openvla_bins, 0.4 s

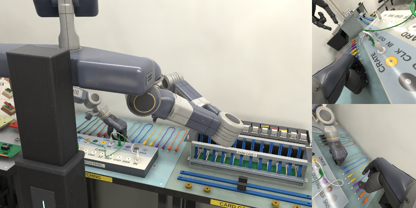R -8 56 1476, -19 91 36, -17 -39 90, 12, tips 15 28 125, 15 66 125, 6 44 75, -9 40 66, -22 39 59. L -170 183 1586, 9 93 36, -95 -3 32, 0, tips 18 -38 105, 19 -52 107, 7 -44 66, -10 -41 59, -21 -40 53. Base. Camera 787, 1 -92 -39

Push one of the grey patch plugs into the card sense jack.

128 128 128 128 128 128 32 128 128 128 128 128 128 128 128 128 128 128 128 128 128 128 128 128 128 128 128 128 0 128 128 128 128 128 128 128 128 129 127 128 127 128 127 128 128 128 128
